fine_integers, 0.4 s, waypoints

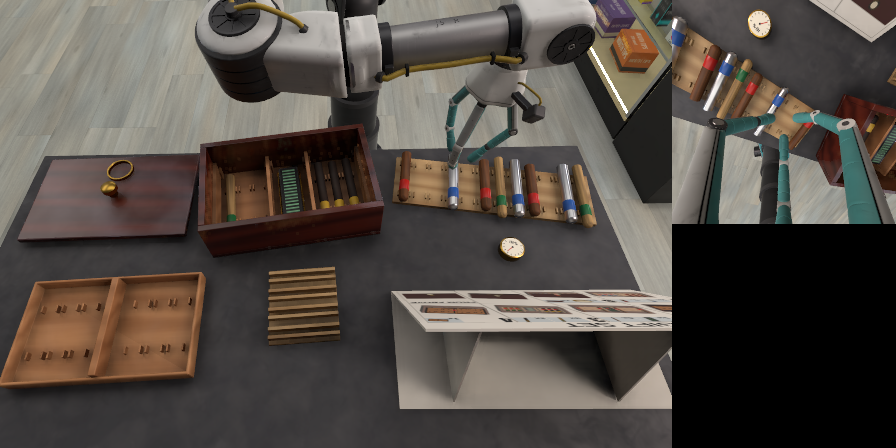R 475 -98 983, -5 -8 -100, -61 -78 9, 31, tips 0 -22 200, 19 11 200, -19 11 199. Base. Camera 775 -543 1541, -45 27 -85, 54 84 -2
47521,-9775,98315,28869,-9939,-385,3144,0,-2182,19955,1937,1092,19976,-1938,1105,19933,0,0,0

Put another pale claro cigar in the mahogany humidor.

51941,-1375,94475,29270,-10955,-3,3047,0,-2171,19954,1838,1092,19976,-1839,1104,19933,-3,-6,1
